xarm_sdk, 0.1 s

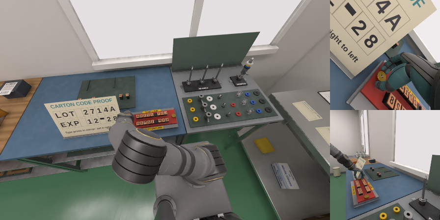R 379 310 47, 0 0 -100, 100 9 0, 30, tips 11 18 104, 18 60 105, 4 60 105. Base. Head -9 57. Camera 8 149 705, 53 -8 -84, -15 -99 0
arm.set_servo_cartesian([379.1, 309.6, 46.6, -179.9, 0.1, 95.3])
arm.set_gripper_position(315)
arm.move_thumb(11.4, 17.6, 104.3)
arm.move_index(18.1, 59.9, 105.0)
arm.move_middle(3.6, 60.4, 104.9)
base.move(0.0, 0.0, 0.0)
head.move(-8.5, 57.4)

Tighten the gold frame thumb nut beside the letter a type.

arm.set_servo_cartesian([379.0, 309.4, 43.9, -180.0, 0.1, 102.0])
arm.set_gripper_position(321)
arm.move_thumb(12.0, 17.3, 104.3)
arm.move_index(18.1, 60.6, 105.0)
arm.move_middle(3.6, 60.1, 104.9)
base.move(-0.1, -0.1, 0.0)
